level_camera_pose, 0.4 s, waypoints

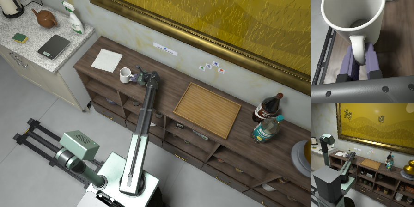R -164 1394 942, -84 47 27, 31 1 95, 14. Base. Camera 1764, 0 89 47, 100 0 0
R459848486416547527531501595014 B500500500

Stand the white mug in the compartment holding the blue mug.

R450848479416546529532500595000
